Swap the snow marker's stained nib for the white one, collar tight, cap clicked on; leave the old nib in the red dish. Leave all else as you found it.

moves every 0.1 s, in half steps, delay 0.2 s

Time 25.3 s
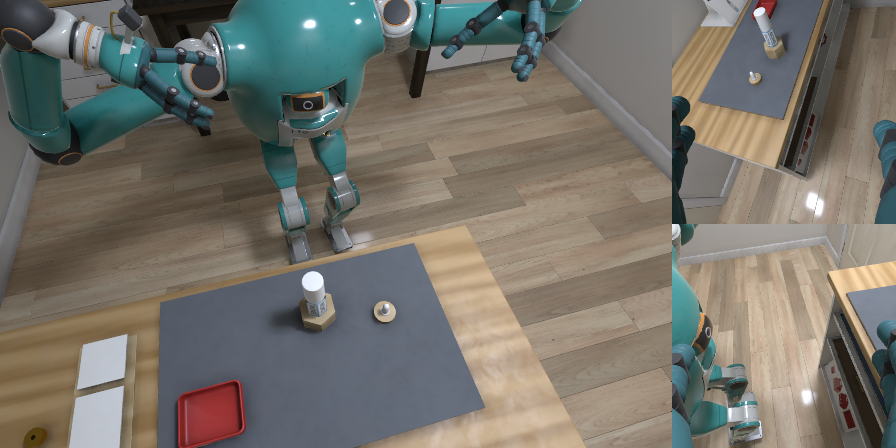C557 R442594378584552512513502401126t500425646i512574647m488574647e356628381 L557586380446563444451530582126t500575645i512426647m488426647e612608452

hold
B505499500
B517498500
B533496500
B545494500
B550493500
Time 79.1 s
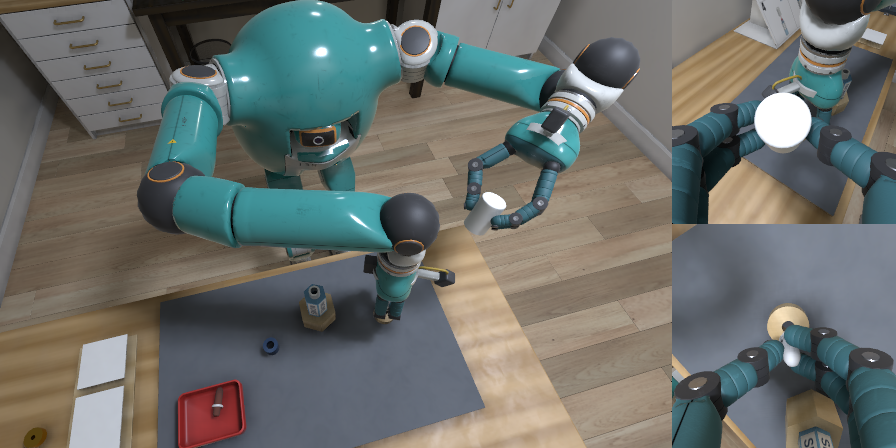C557 R519645306500600500484500401001t500492646i512508647m488512647e446593319 L550603318439551440430500571025t500522645i512480646m488480646e614620404

R464414501
R436432500
R416460498
R404484499e410490499
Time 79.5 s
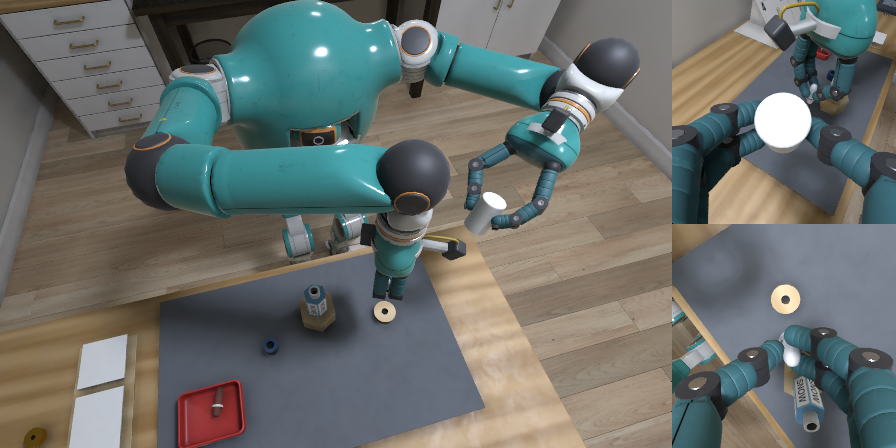C557 R516625306500600500484500401001t500492646i512508647m488512647e444584321 L550603318439551440430500571025t500522645i512480646m488480646e614620404

R406498499502500500500
R418504500
R448518499
R478526500
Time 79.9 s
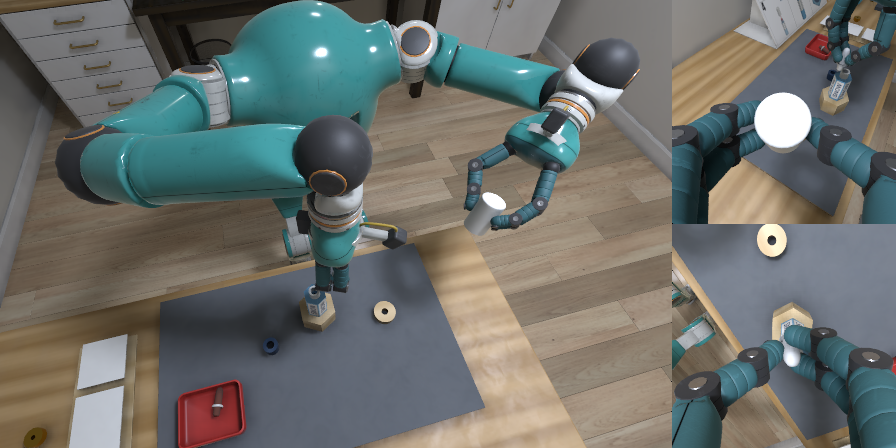C557 R498619305500600499484499401001t500492646i512508647m488512647e425582321 L550603318439551440430500571025t500522645i512480646m488480646e614620404

R496518500
hold
hold
R500500500
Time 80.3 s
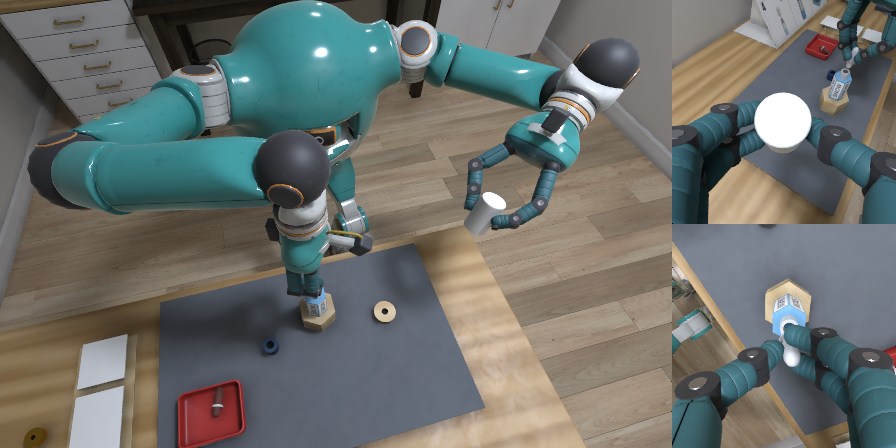C557 R488623305500600500484500401001t500492646i512508647m488512647e418584321 L550603318439551440430500571025t500522645i512480646m488480646e614620404

R500502500500500502500
R502506500499500506500
R502510500497500508500
R502514500497500506500
R502514500498500504500
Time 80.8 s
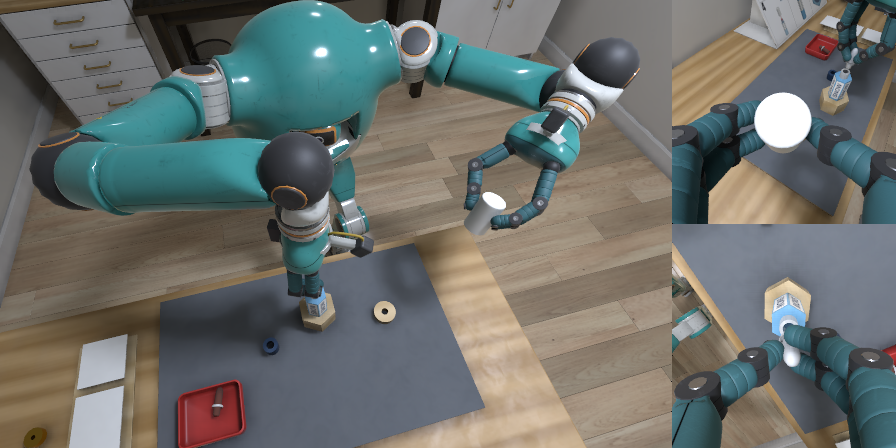C557 R489624305498600500484500401001t500492646i512508647m488512647e419584321 L550603318439551440430500571025t500522645i512480646m488480646e614620404

R500514500
R500514500
R500514500
R500512500
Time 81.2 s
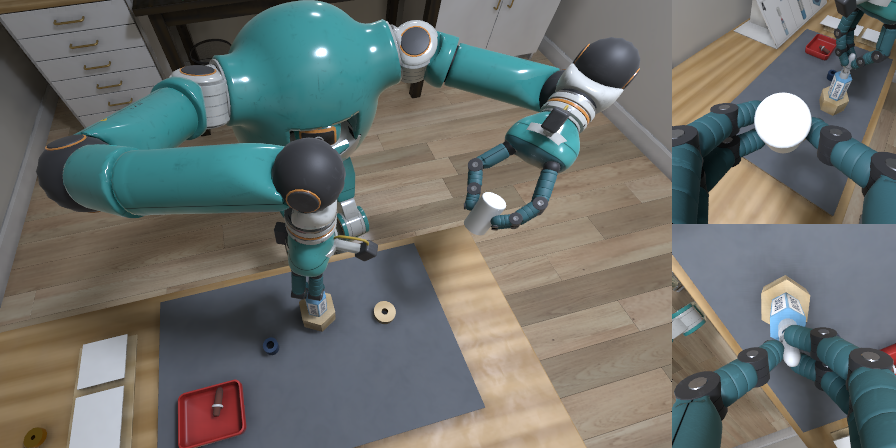C557 R489627305495600498484497401001t500492646i512508647m488512647e420585321 L550603318439551440430500571025t500522645i512480646m488480646e614620404

R500508500
hold
hold
Rt500501500m500498500
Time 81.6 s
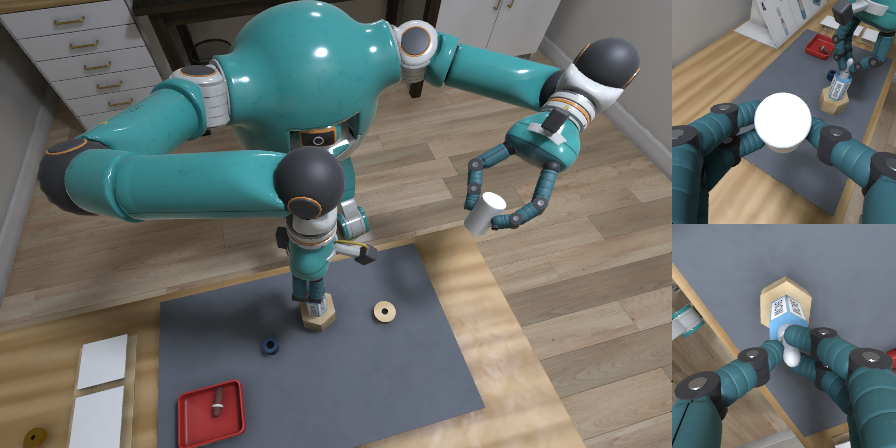C557 R489629305495600498484497401001t500492646i512508647m488512647e420586320 L550603318439551440430500571025t500522645i512480646m488480646e614620404

Rt500499500i500499500m500499500
Rt500498500i500502500m500502500
Rt500497500i500503500m500503500
Rt500496500i500505500m500505500
Rt500491500i500509500m500509500
Rt500484500i500517500m500516500
Rt500485500i500515500
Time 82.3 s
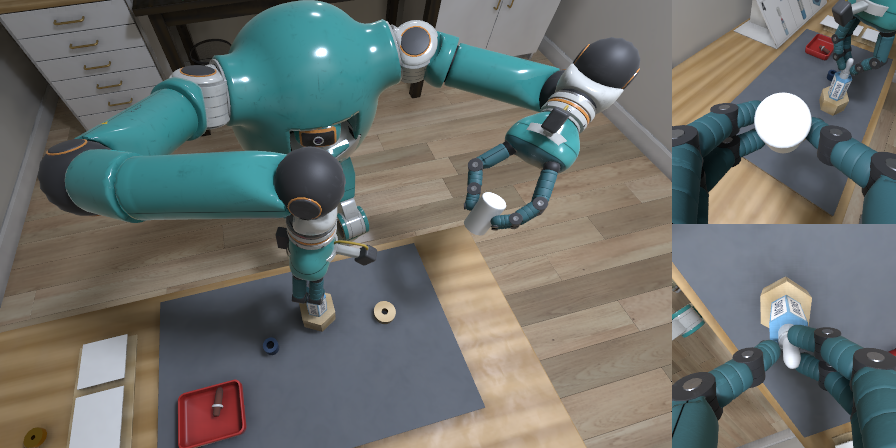C557 R489630305495600498484497401009t500488646i512512647m488515647e420586320 L550603318439551440430500571025t500522645i512480646m488480646e614620404

Rm500507500
hold
hold
hold
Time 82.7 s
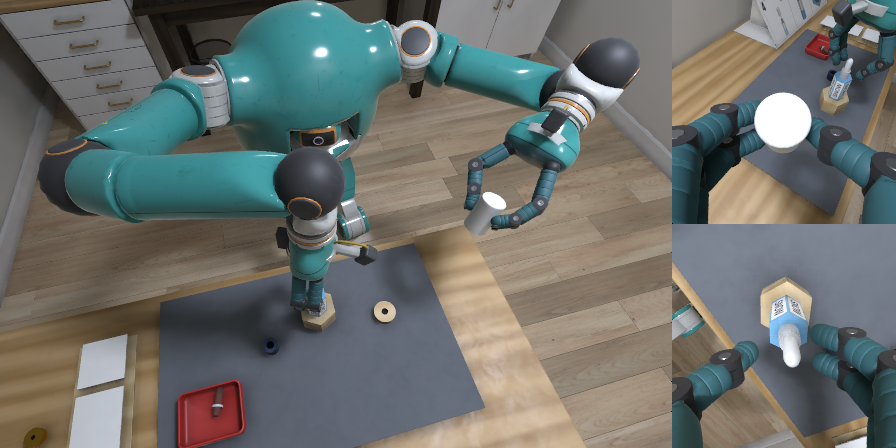C557 R489630305495600498484497401038t500472646i512527647m488529647e420586320 L550603318439551440430500571025t500522645i512480646m488480646e614620404

R500486500500498500500
R498464500
R483456486500494500500
R455466464502486498500e469490509
R431486445502482498500e451500509
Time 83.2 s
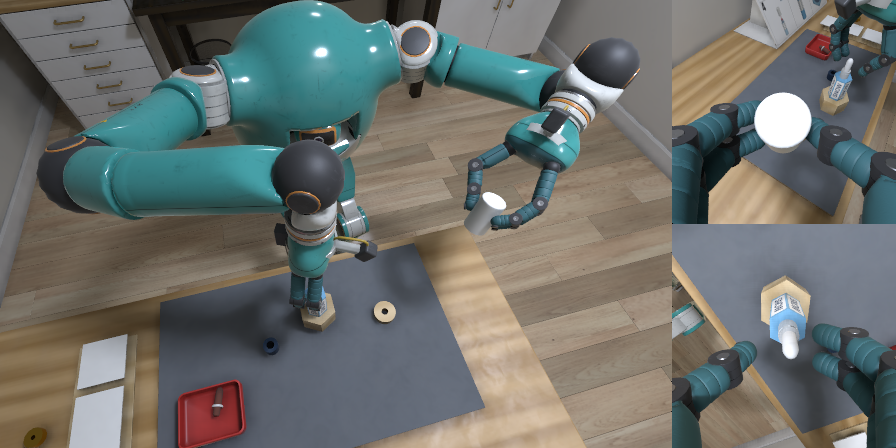C557 R489627305495600498485497401040t500471646i512528647m488529647e420585321 L550603318439551440430500571025t500522645i512480646m488480646e614620404

R421508438500480498500
R431538445500478498500
R449568461502478496500
R470590477502482498500
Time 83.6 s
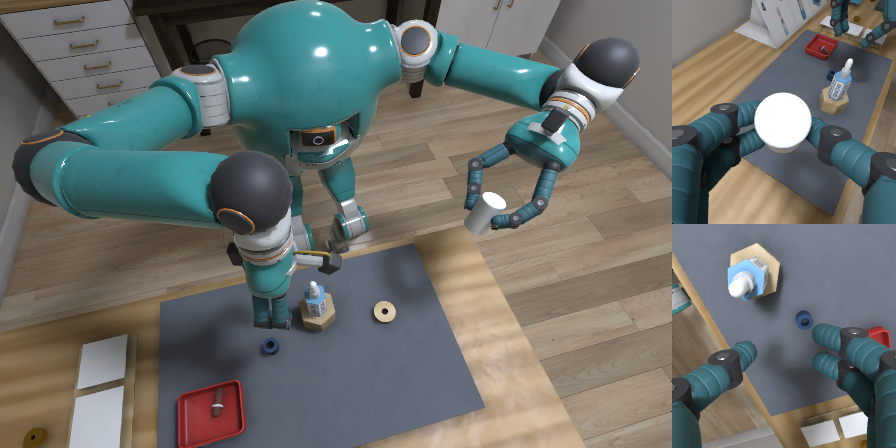C557 R476622295497600499497498400040t500471646i512528647m488529647e411585323 L550603318439551440430500571025t500522645i512480646m488480646e614620404

R489596491500486498500
R498586500500488498500
R500564502500492498500
R500538500500496498500e496508500
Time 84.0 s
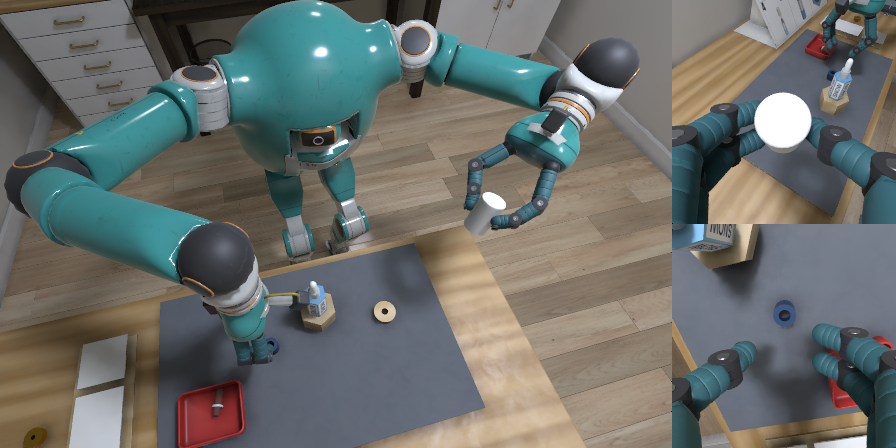C557 R468640289499600500511500401040t500471646i512528647m488529647e403594322 L550603318439551440430500571025t500522645i512480646m488480646e614620404

R500514500500498500500
hold
hold
hold
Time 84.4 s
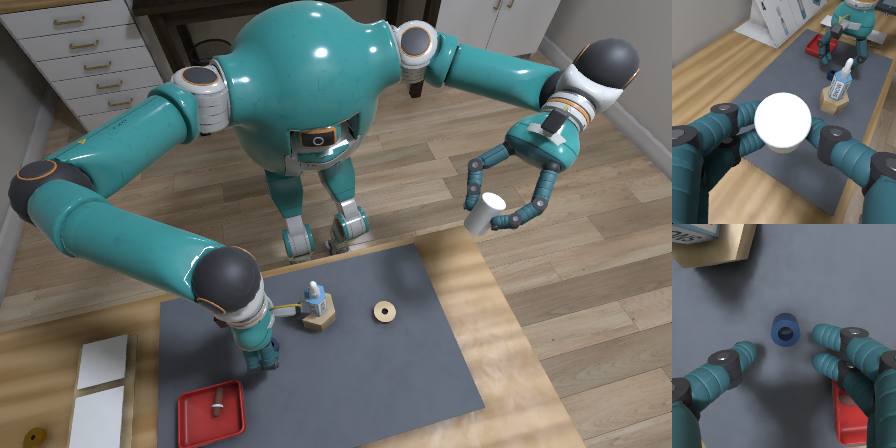C557 R469650289500600500516500401040t500471646i512528647m488529647e402597322 L550603318439551440430500571025t500522645i512480646m488480646e614620404

R500520500
R500540502
R500542502
R500534500
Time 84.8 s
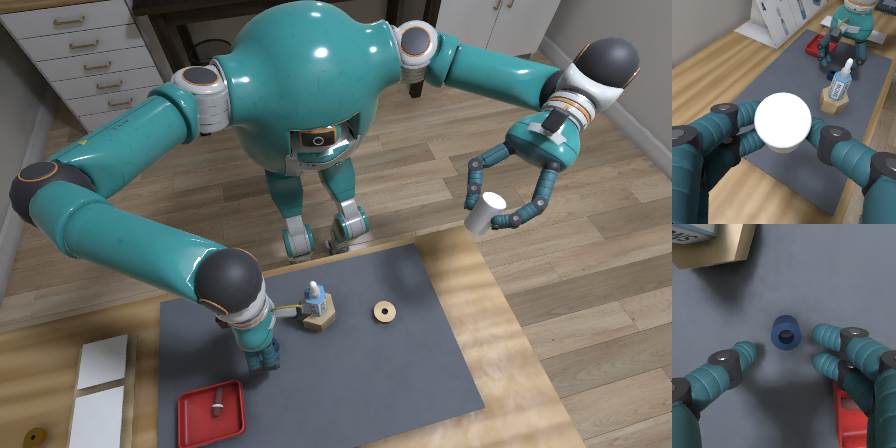C557 R469651289500600500516500401040t500471646i512528647m488529647e401597322 L550603318439551440430500571025t500522645i512480646m488480646e614620404

R500520500
hold
hold
Rt500505500i500495500m500495500
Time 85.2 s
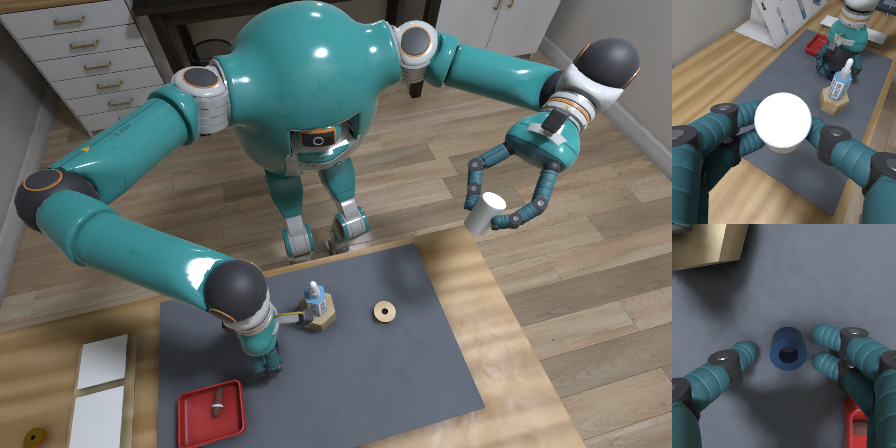C557 R469659289500600500516500401040t500471646i512528647m488529647e401600321 L550603318439551440430500571025t500522645i512480646m488480646e614620404

Rt500512500i500488500m500487500
Rt500503499i500498499m500498499
Rt500512496i500491497m500491497
Rt500504500i500495500m500495500
Rt500509498i500493499m500492499
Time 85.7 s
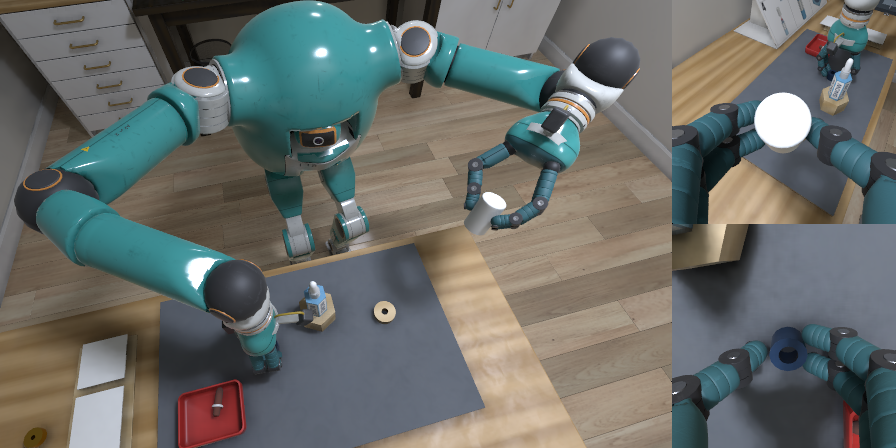C557 R469659289500600500516500401026t500479645i512521646m488521646e401600321 L550603318439551440430500571025t500522645i512480646m488480646e614620404

Rt500516494i500488496m500487496
Rt500521489i500484493m500484493
R500498500t500517492i500487495m500487495
R500480500500492500500
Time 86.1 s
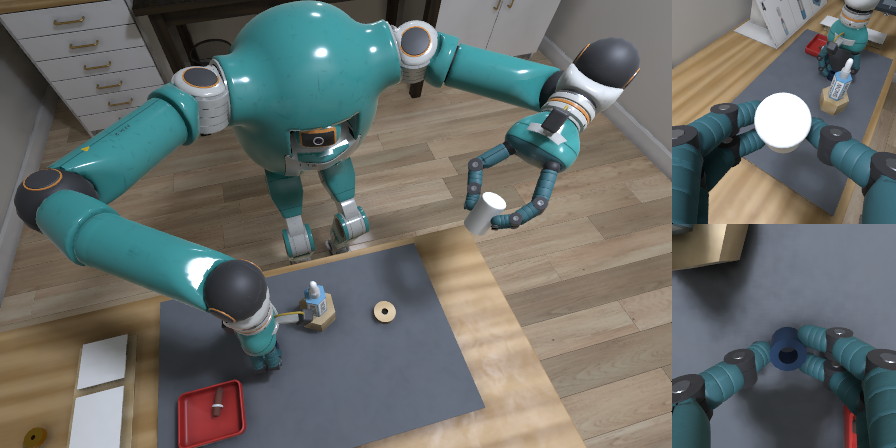C557 R469658289500600500516500401016t500484645i512517646m488517646e401600322 L550603318439551440430500571025t500522645i512480646m488480646e614620404

R500456500500484500500t500515494i500487496m500488496
R500434500500476500500t500514494i500488496m500489496
R500418500500468500500
R500412500500466500500t500513495m500489497e510466505
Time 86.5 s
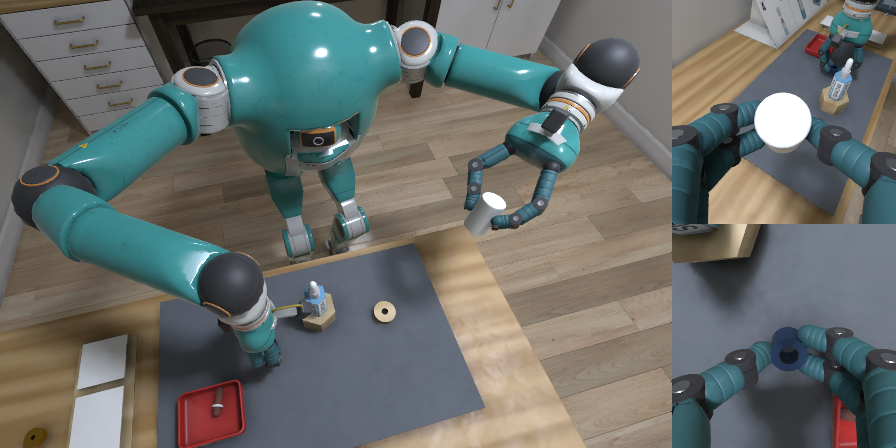C557 R469654289500600500521500402015t500485644i512517646m488517646e401599322 L550603318439551440430500571025t500522645i512480646m488480646e614620404

R502412500500466500500i500489496m500490497e516464503
R508418505500464500500e520468502
R511428509500464502500t500512495i500489497
R517442512500466502500i500490497
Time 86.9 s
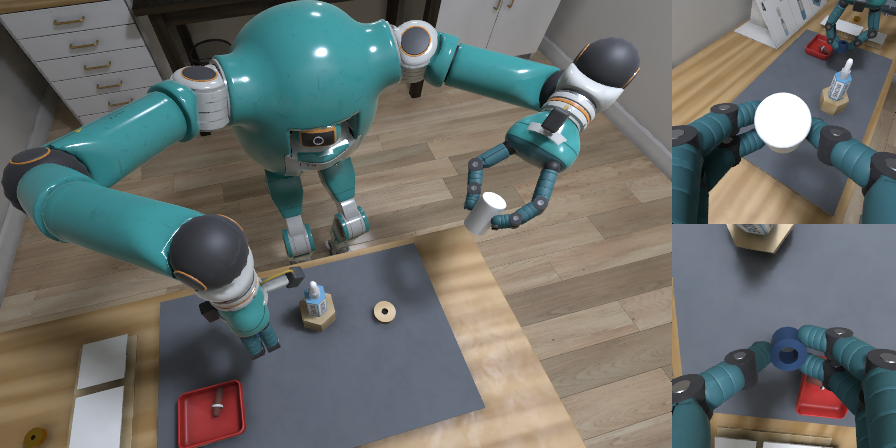C557 R469635289501600500545499411016t500484644i512517646m488517646e403592323 L550603318439551440430500571025t500522645i512480646m488480646e614620404

R525454516502466500500m500491497
R532466523500466500500t500511496
R538476528500466500500
R543488534500464500500i500491497
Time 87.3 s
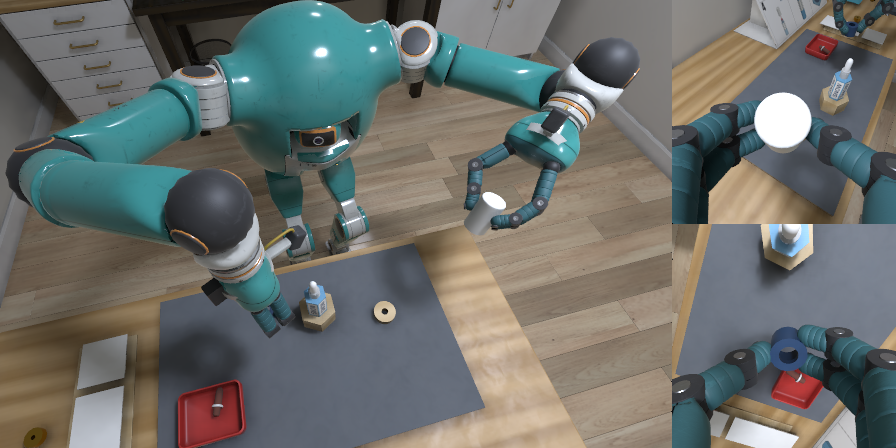C557 R473620293500600500570500429016t500484644i512518646m488517646e408587323 L550603318439551440430500571025t500522645i512480646m488480646e614620404

R547498537500464500500t500511496m500492497
R547502535500466500500
R541506532500470500500t500510496
R526522523500478500500
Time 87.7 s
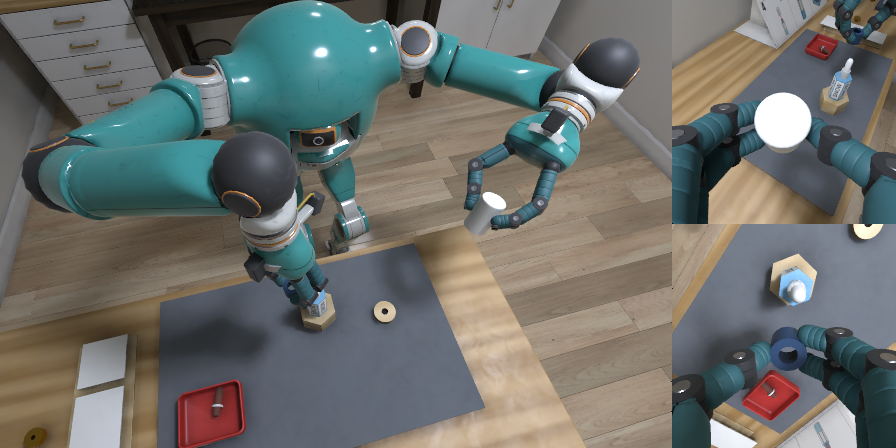C557 R481618299500600500585500447016t500484645i512517646m488517646e415586321 L550603318439551440430500571025t500522645i512480646m488480646e614620404

R513538509502486500500e500510496
R504542502502490500500
R500536500500494500500
R500522500
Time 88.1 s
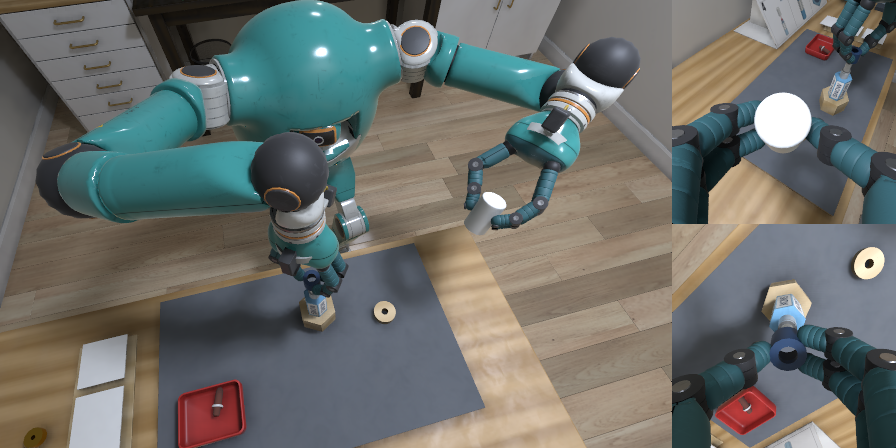C557 R488624304500600500593500464016t500484645i512517646m488517646e418587320 L550603318439551440430500571025t500522645i512480646m488480646e614620404

R500506500500498498500
hold
R500498500500500500500
R500500500
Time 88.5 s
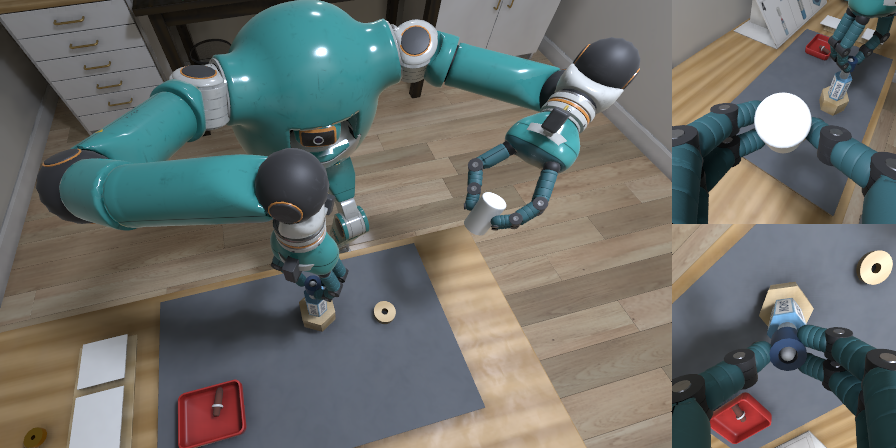C557 R488628304500600500594500467016t500484645i512517646m488517646e417589320 L550603318439551440430500571025t500522645i512480646m488480646e614620404

R500504498
R498508496
R498510498
R498510500
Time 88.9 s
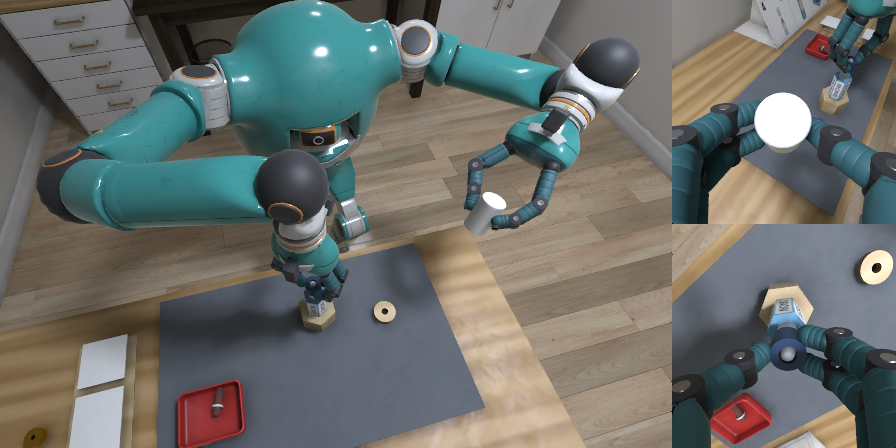C557 R488628304500600500594500467016t500484645i512517646m488517646e417590320 L550603318439551440430500571025t500522645i512480646m488480646e614620404

R500510500
R500512500
R500512500
R500500500
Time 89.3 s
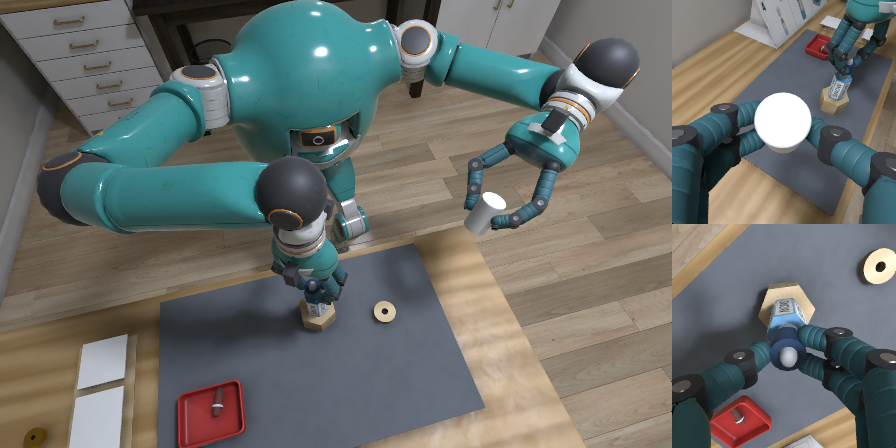C557 R488630304500600500594500466016t500484645i512517646m488517646e417591319 L550603318439551440430500571025t500522645i512480646m488480646e614620404

Rt500512495m500493498
hold
hold
hold
